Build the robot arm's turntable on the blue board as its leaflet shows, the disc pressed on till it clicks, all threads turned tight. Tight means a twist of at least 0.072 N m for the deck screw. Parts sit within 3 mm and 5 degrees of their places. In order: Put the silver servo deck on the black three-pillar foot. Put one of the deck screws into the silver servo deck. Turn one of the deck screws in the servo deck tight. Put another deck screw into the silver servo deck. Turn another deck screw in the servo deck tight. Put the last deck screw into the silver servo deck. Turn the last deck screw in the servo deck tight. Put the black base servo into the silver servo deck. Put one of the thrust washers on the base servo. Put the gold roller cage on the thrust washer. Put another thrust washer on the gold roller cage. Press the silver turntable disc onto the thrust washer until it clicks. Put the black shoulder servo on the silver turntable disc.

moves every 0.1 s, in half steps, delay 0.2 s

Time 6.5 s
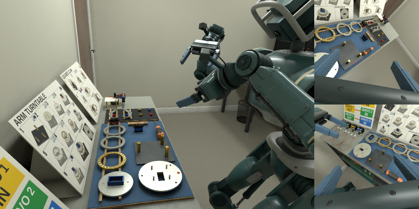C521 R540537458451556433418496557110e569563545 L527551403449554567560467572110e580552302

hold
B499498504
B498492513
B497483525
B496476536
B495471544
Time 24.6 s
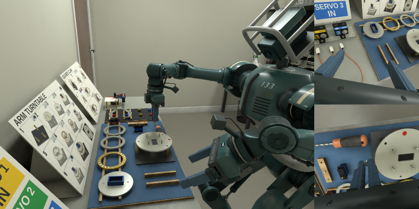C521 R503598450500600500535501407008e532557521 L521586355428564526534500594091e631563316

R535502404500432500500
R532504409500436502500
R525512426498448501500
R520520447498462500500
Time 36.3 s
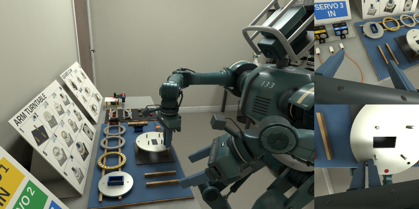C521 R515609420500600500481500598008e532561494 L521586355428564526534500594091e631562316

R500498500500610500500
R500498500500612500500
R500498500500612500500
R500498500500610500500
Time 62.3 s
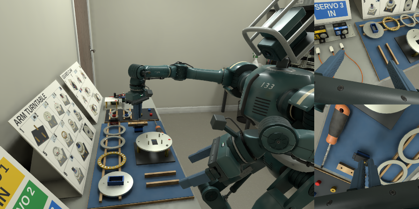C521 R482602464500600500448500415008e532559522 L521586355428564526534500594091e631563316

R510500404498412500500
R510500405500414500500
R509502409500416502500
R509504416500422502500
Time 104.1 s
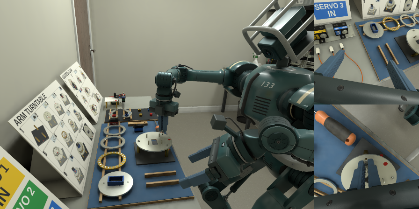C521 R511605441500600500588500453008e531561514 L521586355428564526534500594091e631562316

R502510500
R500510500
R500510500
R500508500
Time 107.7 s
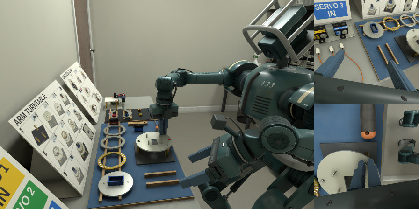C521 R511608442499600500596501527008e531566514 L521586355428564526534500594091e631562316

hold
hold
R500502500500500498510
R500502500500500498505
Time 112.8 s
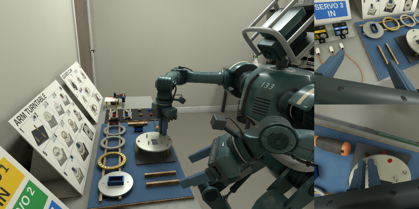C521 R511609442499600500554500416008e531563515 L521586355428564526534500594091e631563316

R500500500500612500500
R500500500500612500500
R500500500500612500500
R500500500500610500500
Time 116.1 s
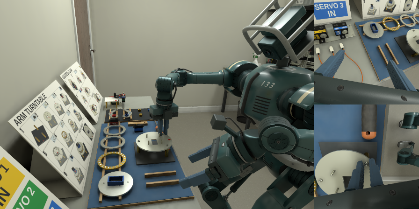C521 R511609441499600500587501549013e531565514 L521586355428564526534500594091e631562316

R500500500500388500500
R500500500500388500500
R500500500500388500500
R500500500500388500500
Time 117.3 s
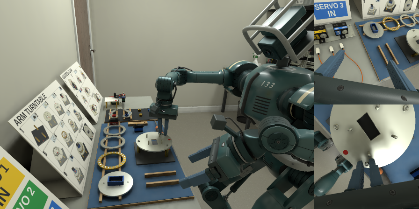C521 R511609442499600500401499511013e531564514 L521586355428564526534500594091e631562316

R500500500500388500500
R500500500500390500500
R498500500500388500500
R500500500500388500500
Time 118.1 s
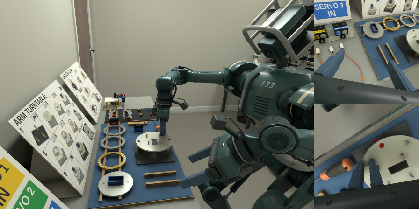C521 R511609442499600499499499400013e531563515 L521586355428564526534500594091e631562316

R500500500500388500500
R500500500500396500500
R500500500500436500500
R500500500500476500500
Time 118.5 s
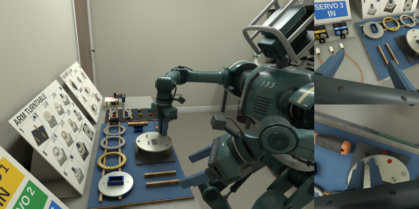C521 R511609441499600500580500440013e531562515 L521586355428564526534500594091e631562316

hold
R500500500500500500487
hold
hold
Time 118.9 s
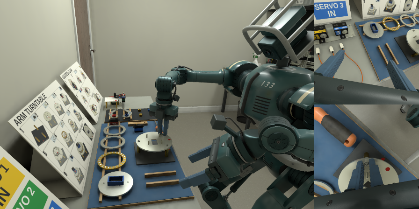C521 R511609441500600500590500457013e531562515 L521586355428564526534500594091e631562316

hold
R500500500500508500500
R500500500500548500500
R500500500500588500500
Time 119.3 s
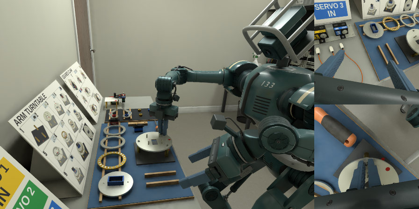C521 R511609441500600500590500456008e531562515 L521586355428564526534500594091e631562316

R500500500500608500500
R500500500500612500500
R500500500500610500500
R500500500500610500500
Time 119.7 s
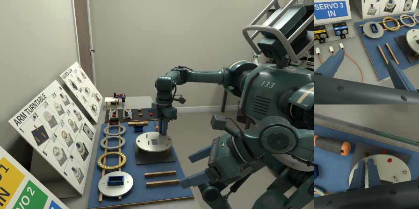C521 R511609441499600500554500416008e531563515 L521586355428564526534500594091e631562316

R500500500500612500500
R500500500500612500500
R500500500500612500500
R500500500498610500500
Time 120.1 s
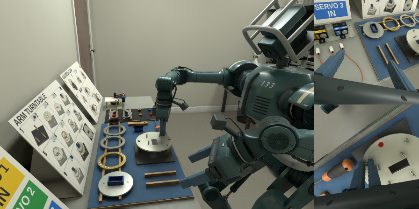C521 R511609442499600500474500404008e531563515 L521586355428564526534500594091e631562316

R500500500498610500500
R500500500500612500500
R500500500500612500500
R500500500500612500500
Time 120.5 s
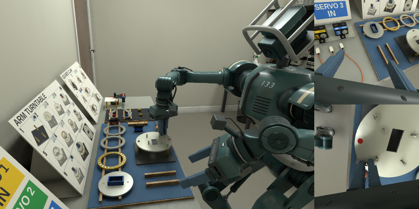C521 R511609442499600500411499455008e531564515 L521586355428564526534500594091e631562316

R500500500500612500500
R500500500500612500500
R500500500500612500500
R500500500500612500500
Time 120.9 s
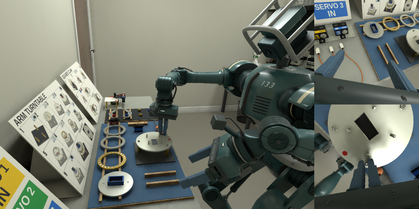C521 R511609442499600500407499536008e531564514 L521586355428564526534500594091e631562316

R500500500500612500500e500492502
R500500500500612500500
R500500500500612500500
R500500500500612500500
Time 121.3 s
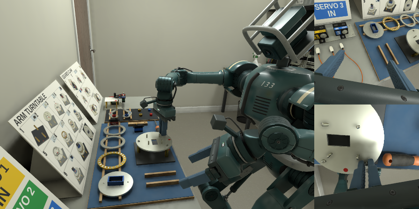C521 R511609442499600500474499597008e531564514 L521586355428564526534500594091e631563316

R500500500500612500500
R500500500498612500500
R500500500498610500500
R500500500500612500500
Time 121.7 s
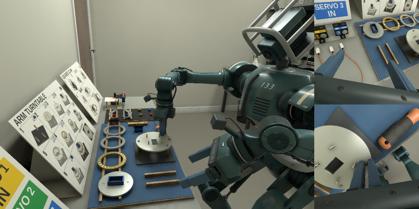C521 R511609442499600500554500584008e531564514 L521586355428564526534500594091e631563316

R500500500500612500500
R500498500500604500510
R500498500500566498505
R500498500500524498500
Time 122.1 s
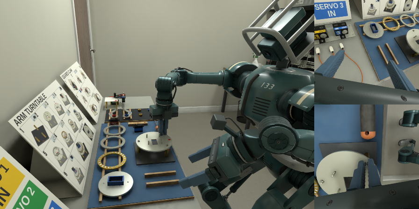C521 R511609441499600500598501517008e531565515 L521586355428564526534500594091e631563316

R500500500500504500500
hold
hold
R500500500500452500500
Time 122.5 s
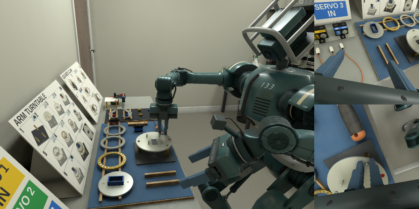C521 R511609441500600500600500497013e531565514 L521586355428564526534500594091e631563316

R500500500500406500500
R500500500500390500500
R500500500500388500500
R500500500500388500500
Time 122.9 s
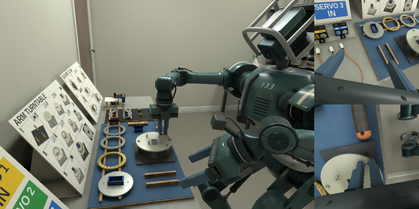C521 R511609442500600500592500540013e531564514 L521586355428564526534500594091e631563316

R500500500500388500500
R500500500500390500500
R500500500500388500500
R500500500500388500500
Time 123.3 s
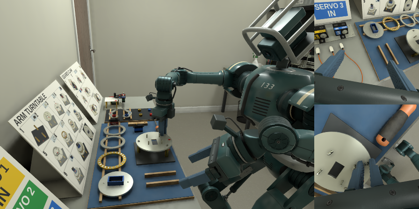C521 R511609442500600500531500595013e531564514 L521586355428564526534500594091e631563316

R500500500500388500500
R500500500500388500500
R500500500500388500500
R500500500500388500500
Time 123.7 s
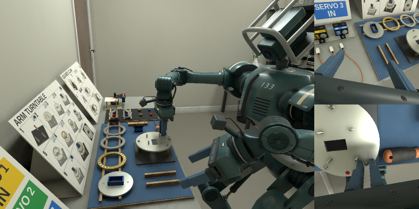C521 R511609442500600501460499592013e531564514 L521586355428564526534500594091e631563316

R500500500500390500500
R500500500498388500500
R500500500498388500500
R500500500500390500500
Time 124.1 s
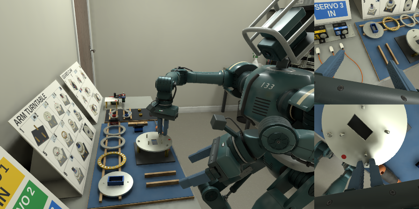C521 R511609441499600501405499532013e531564514 L521586355428564526534500594091e631563316

R500500500500390502500
R500500500500388500500
R500500500500388500500
R500500500500388500500
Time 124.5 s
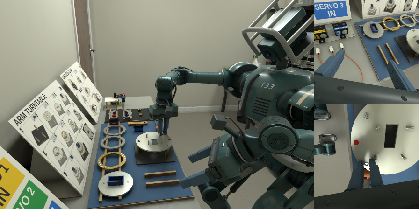C521 R511609442499600500419499442013e531563515 L521586355428564526534500594091e631563316

R500500500500390500500
R500500500500390500500
R500500500500388502500
R500500500500388502500
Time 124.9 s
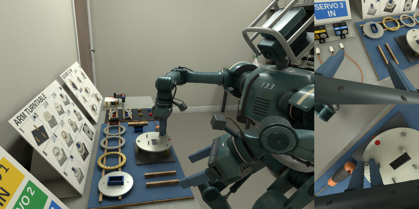C521 R511609442500600500489500401013e531563515 L521586355428564526534500594091e631563316

R500500500500388500500
R500500500502388500500
R500500500502396500500
R500500500500434500500
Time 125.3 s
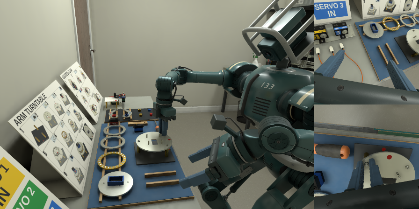C521 R511609442500600499566500425013e531563515 L521586355428564526534500594091e631563316

hold
R500500500500496500500
R500500500500500500487
hold
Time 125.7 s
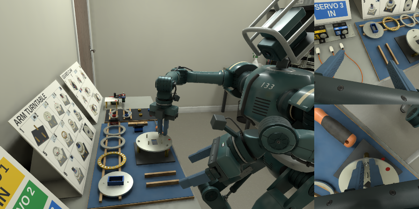C521 R511609442500600500590500456013e531563515 L521586355428564526534500594091e631563316

hold
hold
R500500500500508500500
R500500500500546500500
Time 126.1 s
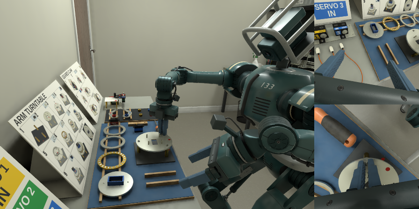C521 R511609442500600500590500456008e531563515 L521586355428564526534500594091e631563316

R500500500500588500500
R500500500500608500500
R500500500500610500500
R500500500500612500500
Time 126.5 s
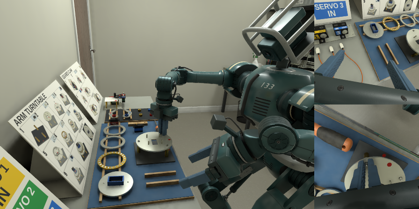C521 R511609442499600500563500422008e531563515 L521586355428564526534500594091e631563316

R500500500500612500500
R500500500500612500500
R500500500500612500500
R500500500500612500500
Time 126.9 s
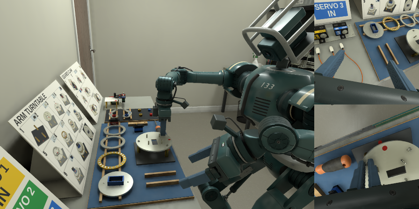C521 R511609442499600500494500400008e531563515 L521586355428564526534500594091e631563316

R500500500500612500500
R500500500498612500500
R500500500498610500500
R500500500500610500500
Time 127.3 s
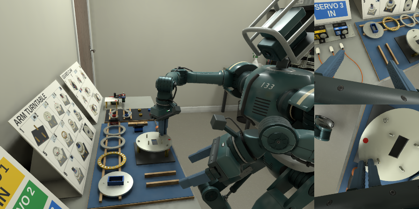C521 R511609441499600500422499437008e531564514 L521586355428564526534500594091e631563316

R500500500500612500500
R500500500500612500500e500494500
R500500500500612500500
R500500500500612500500
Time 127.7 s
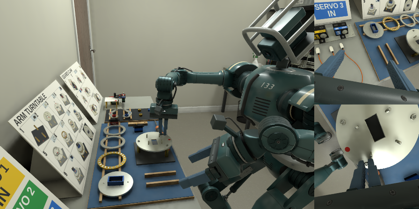C521 R511609441499600500403499526008e531564514 L521586355428564526534500594091e631563316

R500500500500610500500
R500500500500612500500
R500500500498612500500
R500500500498612500500
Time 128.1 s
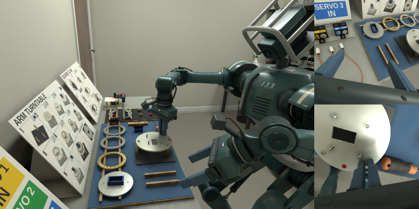C521 R511609442499600500445499584008e531564514 L521586355428564526534500594091e631563316

R500500500500612500500
R500500500500612498500
R500500500500612498500
R500500500500612500500
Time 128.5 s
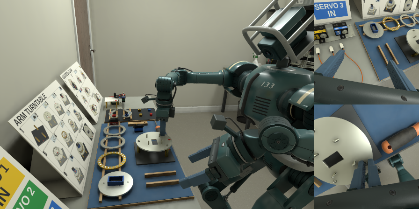C521 R511609442499600500526500597008e531565514 L521586355428564526534500594091e631563316

R500500500500612500500
R500500500500612500500
R500500500500604500510
R500500500500566500505
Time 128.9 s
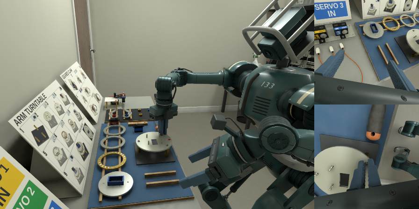C521 R511609442500600500593500537008e531565514 L521586355428564526534500594091e631563316

hold
R500500500500504500500
hold
hold
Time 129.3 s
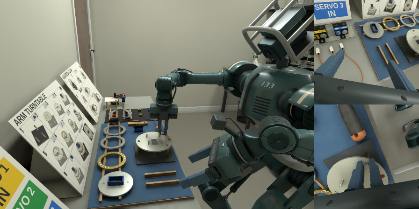C521 R511609442499600500600501498013e531566514 L521586355428564526534500594091e631563316

R500500500500452500500
R500500500500406500500
R500498500500390500500
R500498500500390500500
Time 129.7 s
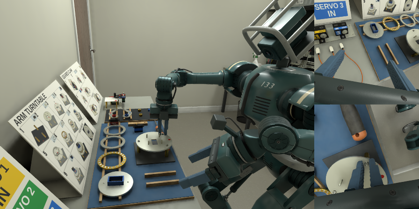C521 R511609442499600500599501511013e531566514 L521586355428564526534500594091e631563316

R500500500500390500500
R500502500500388500500
R500500500500388500500
R500500500500388500500
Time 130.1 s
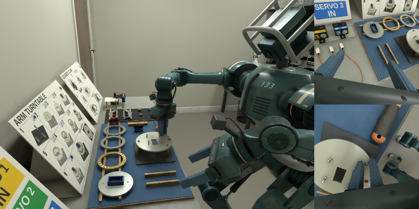C521 R511609442500600500551500586013e531565514 L521586355428564526534500594091e631563316

R500500500500388502500
R500500500500388502500
R500500500500390500500
R500500500500388500500
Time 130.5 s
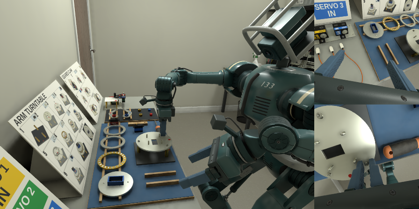C521 R511609442499600500470500595013e531564514 L521586355428564526534500594091e631563316

R500500500500388500500
R500498500500388500500
R500498500500388500500
R500500500500388500500
